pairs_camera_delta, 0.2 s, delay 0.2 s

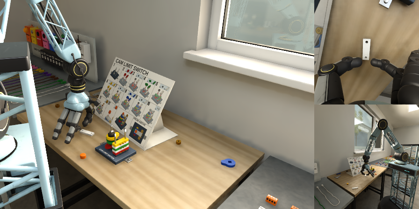R -329 101 1191, -3 90 43, -42 37 -83, 21, tips 0 -24 157, 30 122 159, 0 21 160, -30 124 157. Camera 636, 3 -90 -43

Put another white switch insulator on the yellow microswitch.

position x=+0 y=+16 z=+7 rotation rx=+0.1 ry=+0.0 rz=+0.0 grip=-10 thumb thumb_x=+0 thumb_y=+5 thumb_z=+0 index index_x=+0 index_y=+3 index_z=-2 middle middle_x=+0 middle_y=-5 middle_z=+0 ring ring_x=+0 ring_y=+0 ring_z=+0
